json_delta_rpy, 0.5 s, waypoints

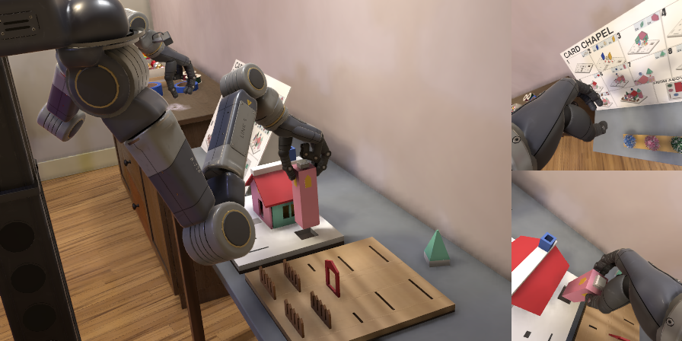R 447 -77 153, 1 -1 -100, 100 0 1, 36, tips 15 22 124, 24 72 125, 6 73 125, -10 43 56, -22 42 51. L 333 471 223, 0 1 -100, -91 -42 0, 28, tips 15 -25 124, 24 -68 125, 6 -68 125, -10 -40 66, -21 -39 59. Base. Camera -2 -1113 635, 29 88 -39, 93 -35 -9

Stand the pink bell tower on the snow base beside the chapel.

{"right": {"position": {"x": -3.8, "y": 2.5, "z": -13.6}, "rotation": {"roll": 0.2, "pitch": 0.5, "yaw": 0.4}, "grip": 0.22, "thumb": {"thumb_x": 1.1, "thumb_y": 9.0, "thumb_z": -1.7}, "index": {"index_x": 0.1, "index_y": -4.2, "index_z": -0.6}, "middle": {"middle_x": -0.1, "middle_y": -3.6, "middle_z": -0.8}, "ring": {"ring_x": -0.2, "ring_y": 0.2, "ring_z": -0.1}, "little": {"little_x": 0.4, "little_y": 0.0, "little_z": -0.1}}, "left": {"position": {"x": 0.1, "y": 0.0, "z": 0.1}, "thumb": {"thumb_x": 0.1, "thumb_y": -0.7, "thumb_z": 0.1}, "index": {"index_x": 0.0, "index_y": 0.8, "index_z": 0.0}, "middle": {"middle_x": 0.0, "middle_y": 0.6, "middle_z": 0.0}, "ring": {"ring_x": 0.0, "ring_y": 0.0, "ring_z": -0.2}, "little": {"little_x": 0.0, "little_y": -0.1, "little_z": -0.3}}, "base": {"forward": -0.1, "left": 0.0, "turn_left": 0.0}}
